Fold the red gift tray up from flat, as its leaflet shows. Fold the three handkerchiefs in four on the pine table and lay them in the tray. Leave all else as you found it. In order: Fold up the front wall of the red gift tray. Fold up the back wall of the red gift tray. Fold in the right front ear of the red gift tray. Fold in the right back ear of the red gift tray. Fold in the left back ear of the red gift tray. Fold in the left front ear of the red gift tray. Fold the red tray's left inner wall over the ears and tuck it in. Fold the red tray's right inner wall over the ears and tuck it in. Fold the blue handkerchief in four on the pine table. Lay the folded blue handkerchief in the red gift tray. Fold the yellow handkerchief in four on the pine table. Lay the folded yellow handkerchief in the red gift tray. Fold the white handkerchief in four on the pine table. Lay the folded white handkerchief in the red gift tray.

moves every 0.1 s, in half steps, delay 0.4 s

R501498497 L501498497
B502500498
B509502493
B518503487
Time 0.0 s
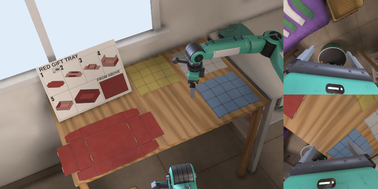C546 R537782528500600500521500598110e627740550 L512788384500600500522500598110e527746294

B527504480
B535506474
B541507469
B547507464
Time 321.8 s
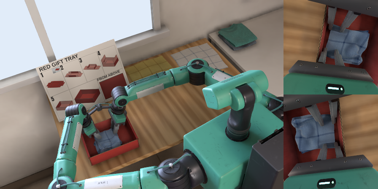C546 R437813496473596488460500592025e542754526 L419813489527596512540500408025e406764390

hold
R502504499
hold
L502504499
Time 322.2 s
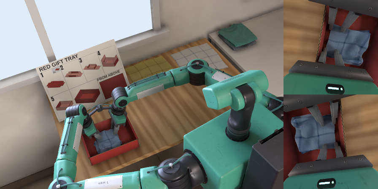C546 R437814496473596488460500592025e542754526 L419814489527596512540500408025e406764390

hold
R502504499500500500494 L502502499500500500494
hold
R504502499
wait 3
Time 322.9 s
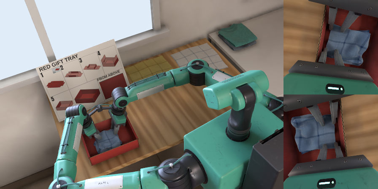C546 R437814496473595488460500592025e542755526 L419814489527596512540500408020e406764390

hold
hold
R502504499500500500495 L503504497498500501495
hold
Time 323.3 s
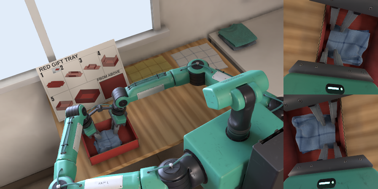C546 R437814496473595488460500592020e542755526 L419814489527595512540500408020e406764390

R502502499 L502502499
L502502499
R502504499502500499495 L504502499500500500495
R503502497 L503502497
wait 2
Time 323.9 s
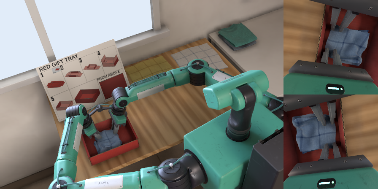C546 R437814496473595488460500592015e542755526 L419814489527596511540500408015e406764390

R502504499500500500495 L502504499501500502495
R503502497500500500495 L503504497500500500495
L503502497500500500500
R502504499
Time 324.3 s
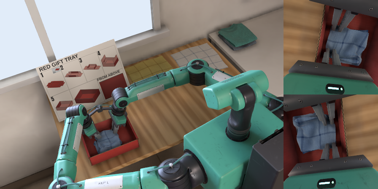C546 R437814495473596489460499592010e542754526 L420814488527596512540500408010e406764390

hold
L501504497
R502502499
hold
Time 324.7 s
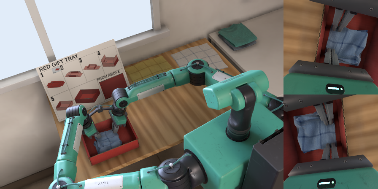C546 R437814495473596489460499592006e542754526 L420814488527596512540500408002e406764389

L502502499
R502504499
hold
hold
R502502499 L501504497
hold
R502504499
L502502499
hold
hold
R502502499
L501504497
hold
R502504499
L502502499
hold
R502502499
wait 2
R502504499 L501504497
hold
